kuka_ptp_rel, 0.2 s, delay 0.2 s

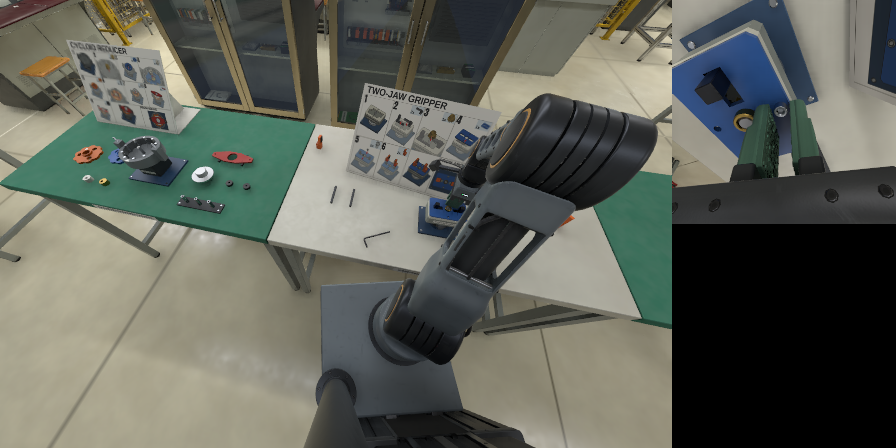R joints 33 20 114 0 45 85, 405 -225 98, 1 -1 -100, 88 -47 1, 14. Torso joints 449. Base. Camera 7 163 661, 51 -3 -86, -5 -100 0

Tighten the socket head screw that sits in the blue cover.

PTP_REL {A1 -0.03, A2 0.57, A3 -0.88, A4 0.29, A5 0.33, A6 -17.83}
